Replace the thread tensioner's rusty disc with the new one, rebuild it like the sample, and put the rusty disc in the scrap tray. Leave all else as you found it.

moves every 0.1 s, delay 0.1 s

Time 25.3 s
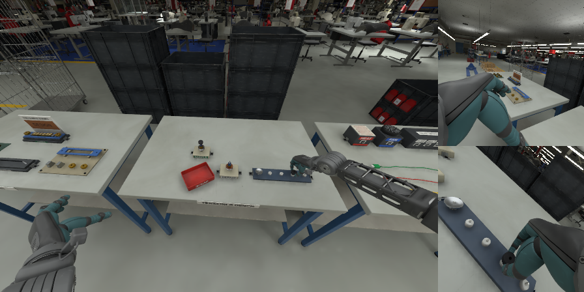C545 R595661363500600500480500598012t514528625i515565625m507544566r490542559e635584260 L408597292496567574592531477096t515512623i521394624m504394625r487393622e412645197 E481545

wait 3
Rt500503499i500497499
Rt501500500i500499500
R500498500t500498500i500502500
R500496500t500496500i500504500
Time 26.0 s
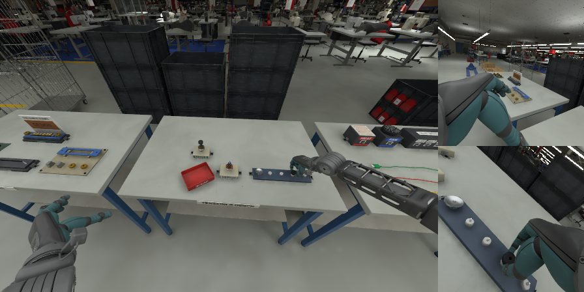C545 R595661363500600500480500598013t514527624i515566625m507544566r490542559e635584260 L408597292496567574592531477096t515512623i521394624m504394625r487393622e412645197 E481545

R499487500t500494500i500506500m500500502r500499502
R497479500500501500500t500496500i500504500r500499504
R488479500501504504500m500500506r500499505
R477484500502508508500m500500506r500499504
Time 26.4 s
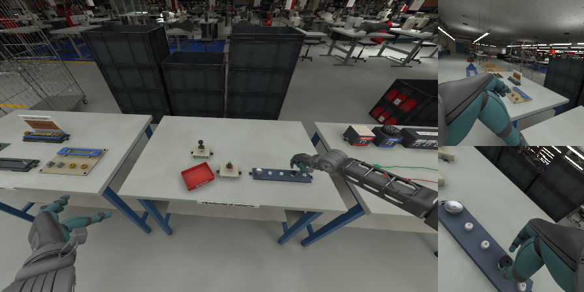C545 R595656363500600501480499598021t514522625i515572625m507544568r490541561e636582259 L408597292496567574592531477096t515512623i521394624m504394625r487393622e412645197 E481545

R469491500502510511500t501500500
R464495500503512512500r500500502
R462497500503513513500r500500501
R461496499503512513500m500500501
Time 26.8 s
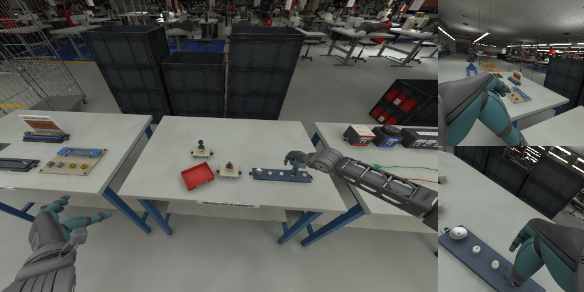C545 R582651363486599505495494600022t515521625i515572625m507544573r490540565e635583260 L408598292496567574592531477096t515512623i521394624m504394625r487393622e412645197 E481545

R462496499504512513500
R462497499504513513500e493510508
R462497499503513513500e491511510
R462496500503513513500
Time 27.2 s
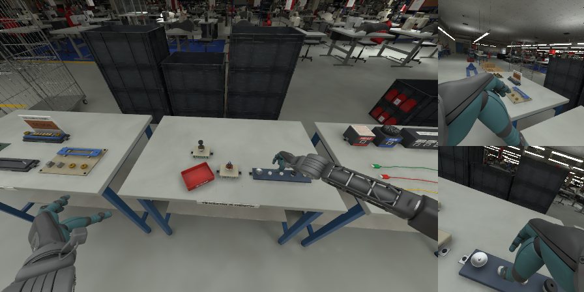C545 R565649363469594514515490598022t515521625i515572625m507544574r490540566e633587262 L408598292496567574592531477096t515512623i521394624m504394625r487393622e412645197 E481545

R461497500503513513500
R461498499503512513500
R461497499504512513500
R462497499504513513500
